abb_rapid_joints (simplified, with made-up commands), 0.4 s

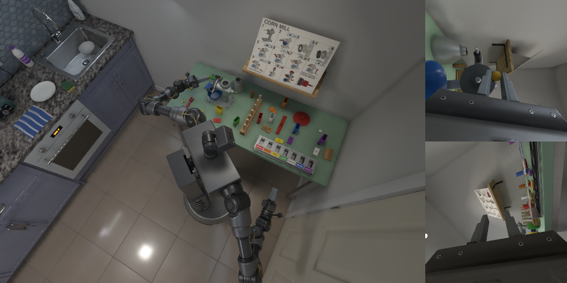R joints -39 64 -21 132 27 29 -48, 331 -273 140, 70 67 25, 9 26 -96, 34. L joints 107 136 -131 107 20 43 -30, 288 621 208, 95 -24 18, -22 -15 96, 21. Torso joints 748. Base. Camera -52 -353 1489, 12 36 -92, 91 -42 -5
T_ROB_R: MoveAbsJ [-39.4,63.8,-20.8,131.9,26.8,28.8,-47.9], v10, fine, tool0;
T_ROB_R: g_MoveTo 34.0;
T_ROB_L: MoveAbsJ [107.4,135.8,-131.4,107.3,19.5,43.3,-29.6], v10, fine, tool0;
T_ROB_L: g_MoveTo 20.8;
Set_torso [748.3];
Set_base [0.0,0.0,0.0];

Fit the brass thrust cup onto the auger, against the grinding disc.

T_ROB_R: MoveAbsJ [-39.6,63.9,-20.8,132.1,26.9,28.8,-47.9], v10, fine, tool0;
T_ROB_L: MoveAbsJ [113.3,136.5,-138.1,106.0,17.2,43.2,-35.2], v150, fine, tool0;
T_ROB_L: g_MoveTo 0.0;
Set_torso [747.4];
